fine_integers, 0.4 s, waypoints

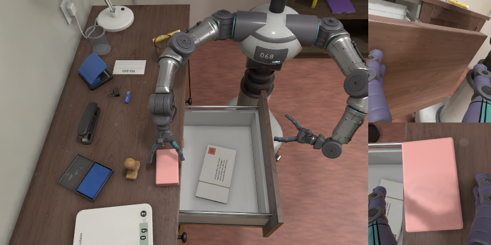R 546 -295 275, 60 12 -79, 20 -98 0, 83, tips 0 -50 96, 8 49 97, -8 49 97. L 321 75 178, -37 -93 -7, -92 35 20, 83, tips 0 50 96, 8 -49 97, -8 -49 97. Camera 884 -142 1054, -52 -13 -85, -17 98 -5
54625,-29519,27541,-28937,-2872,-9948,8320,0,-4986,9608,760,4901,9686,-760,4901,9686,32088,7530,17758,10874,-13008,7517,8320,0,5004,9598,760,-4936,9670,-760,-4936,9670

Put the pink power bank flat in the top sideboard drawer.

55167,-29494,24017,-28937,-2882,-9977,7706,0,-4486,9608,760,4401,9686,-760,4401,9686,32076,7527,17748,10871,-13012,7521,8320,0,5004,9598,760,-4936,9670,-760,-4936,9670
